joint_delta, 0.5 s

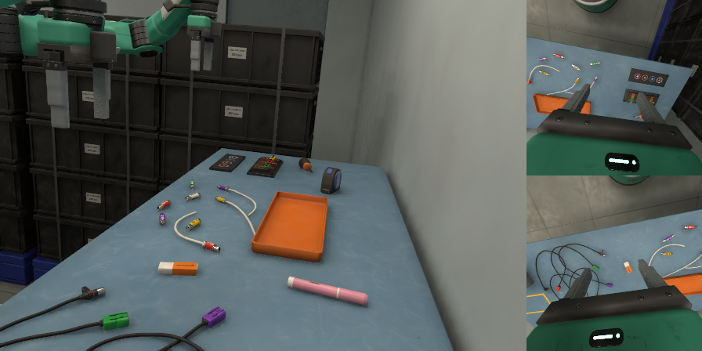R joints 82 39 -61 89 82 -114 46, 643 -258 249, 0 0 -100, 0 100 0, 88. L joints 93 46 -69 88 91 -114 43, 628 306 309, 0 0 -100, 0 100 0, 88. Torso joints 589. Camera 996 -800 349, -15 95 -27, 98 18 8

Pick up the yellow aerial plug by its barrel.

R566414336424543621422479 L526413375430507610470478 T499
